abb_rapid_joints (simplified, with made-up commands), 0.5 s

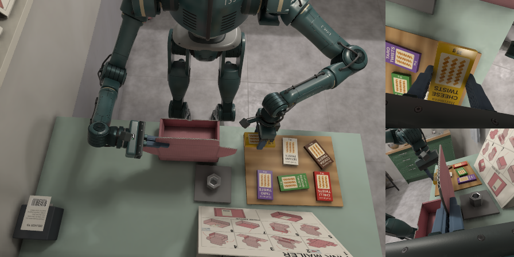R joints 41 23 -14 78 100 -92 117, 527 -119 221, -3 95 -31, 100 2 -4, 2. L joints 69 53 -79 113 68 -83 -27, 450 211 105, 18 -2 -98, -98 -6 -18, 56. Torso joints 429. Base. Camera 814 -17 1063, -38 -2 -93, -6 100 0
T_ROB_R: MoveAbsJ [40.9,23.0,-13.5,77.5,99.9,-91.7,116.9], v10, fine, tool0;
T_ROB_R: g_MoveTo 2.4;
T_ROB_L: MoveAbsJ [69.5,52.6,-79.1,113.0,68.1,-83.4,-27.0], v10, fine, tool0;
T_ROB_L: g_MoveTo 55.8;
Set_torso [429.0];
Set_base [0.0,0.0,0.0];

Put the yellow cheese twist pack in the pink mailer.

T_ROB_R: g_MoveTo 0.1;
T_ROB_L: MoveAbsJ [66.2,52.9,-75.2,119.4,62.6,-81.6,17.0], v60, fine, tool0;
T_ROB_L: g_MoveTo 46.1;
Set_base [-0.2,0.0,0.0];
